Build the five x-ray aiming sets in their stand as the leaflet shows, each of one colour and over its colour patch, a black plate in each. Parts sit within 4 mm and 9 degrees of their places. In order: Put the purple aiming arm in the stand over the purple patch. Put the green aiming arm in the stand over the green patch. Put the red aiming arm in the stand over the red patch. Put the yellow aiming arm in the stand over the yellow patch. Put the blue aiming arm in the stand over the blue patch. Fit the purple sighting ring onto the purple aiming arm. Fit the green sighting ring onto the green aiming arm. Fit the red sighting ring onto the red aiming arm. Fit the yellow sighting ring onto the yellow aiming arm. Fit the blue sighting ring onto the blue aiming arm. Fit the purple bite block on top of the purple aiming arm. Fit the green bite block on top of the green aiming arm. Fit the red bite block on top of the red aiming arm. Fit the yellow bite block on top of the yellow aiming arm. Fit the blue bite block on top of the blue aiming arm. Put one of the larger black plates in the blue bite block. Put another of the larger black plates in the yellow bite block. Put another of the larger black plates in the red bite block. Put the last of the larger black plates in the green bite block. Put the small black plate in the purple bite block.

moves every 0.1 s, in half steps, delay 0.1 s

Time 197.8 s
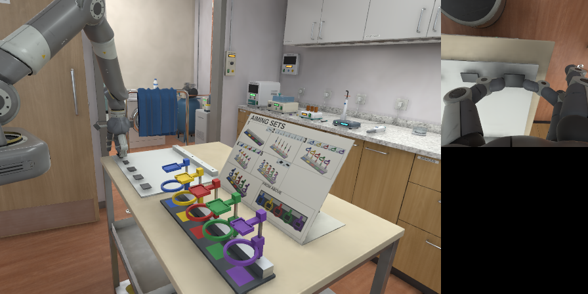C516 R393601539500600500446500584033t500470658i530605671m500526660r470605671e397459471

R541444448502514499500
R555460428503524498500i500495502r500497502
R560474418505532497500
R561480419505536497500
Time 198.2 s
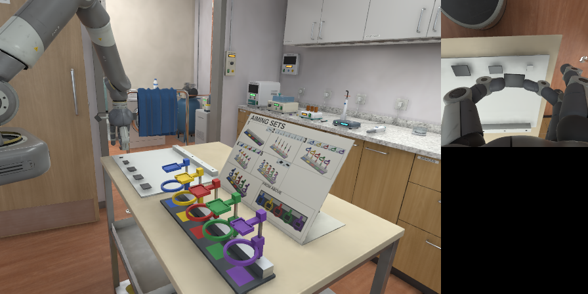C516 R402590528502600502456499590033t500470658i530598674m500526660r470600674e397449459

R560480420505536497500i500498501r500500499
R557482424504536495500
R555484428502536496500
R551484430503536498500r500497501
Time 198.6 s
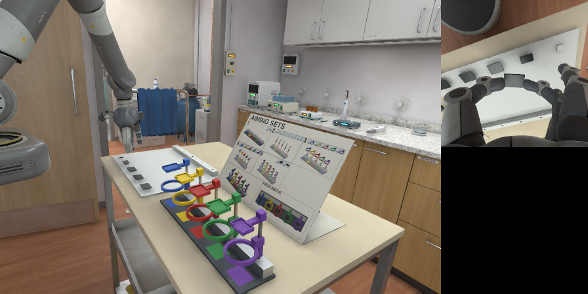C516 R415585511506600506483495598033t500470658i530595676m500526660r470599675e394441445

R551484433505536497500
R551482433504536495500
R549484434504536495500
R549484434504536495500
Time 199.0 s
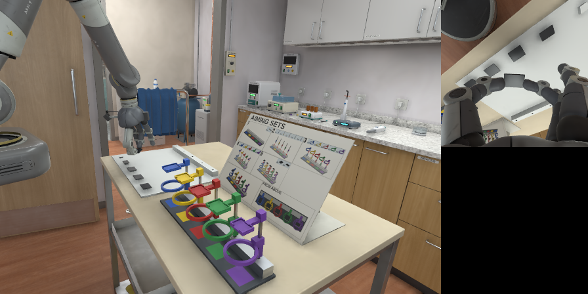C516 R426582496510599508511491599033t500470658i530595676m500526660r470596675e391436436

R551484433504536495500
R552484434504536495500
R551484433505536497500
R551484433505536497500
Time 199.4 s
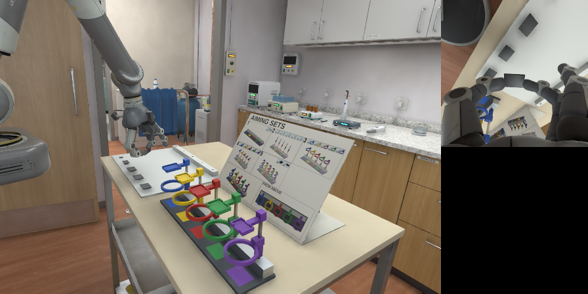C516 R436579483515599508534487593033t500470658i530595676m500526660r470596676e387433428

R553482429504536495500
R553482429504536495500
R557482427504536495500
R561482422504536495500
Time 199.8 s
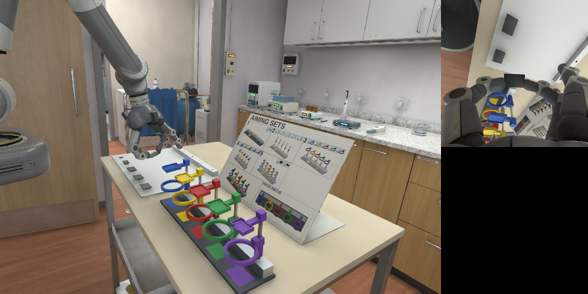C516 R448575467520598508558482580033t500470658i530595676m500526660r470596676e384431422

R561482422504534495500
R558482421504532495500
R551486430502524496500
R541492448501514497500
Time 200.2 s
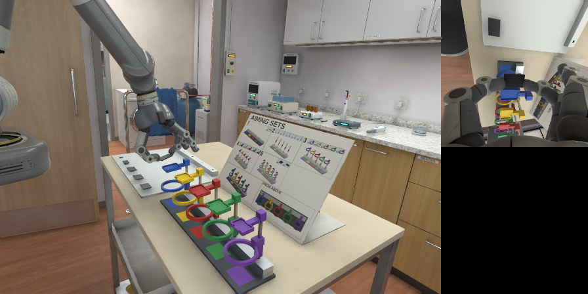C516 R463570448525597506578476558033t500470658i530595676m500526660r470596676e384431418

R528498465502508499500
R516500479
R507498489499500498500
R504498495
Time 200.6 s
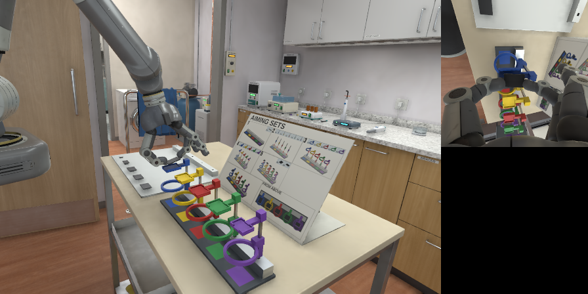C516 R469570439526596505582475551033t500470658i530595676m500526660r470596676e386431416

hold
hold
R495506499496500500500
R492514498493502500500
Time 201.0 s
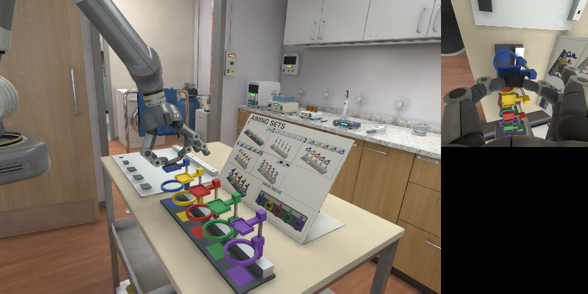C516 R470569439527596505582475552033t500470658i530595676m500526660r470596676e386431416

R494514501
R497512502
R497508502501498502500
R498506501505498504500
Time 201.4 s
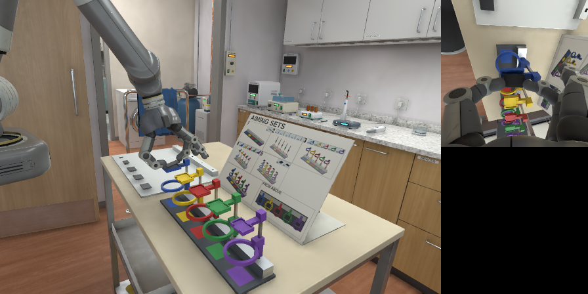C516 R469572439527596502582476552033t500470658i530595676m500526660r470596676e387432418

R500506500511496507500
R501504497518494510500
R500500496514496508500
R498500497t500504498m500494498r500499501
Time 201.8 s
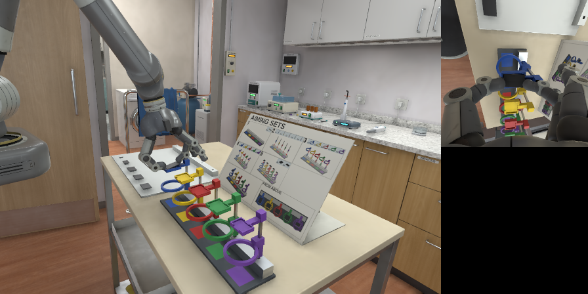C516 R468573439521597510582477553033t500470658i530595676m500526660r470596676e390432415

Rt500501499m500498499r500499500
Rt500499500m500501500r500500499
Rt500497500m500502500r500501500
Rm500503500r500501500
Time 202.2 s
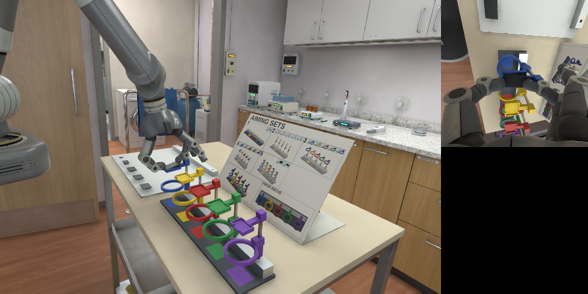C516 R468573439520597512582476553033t500470658i530595676m500526660r470595676e390432414

Ri500509496m500503500r500509496
Rt500499500i500519490r500517490
Ri500523486r500522486
Ri500519487r500518488
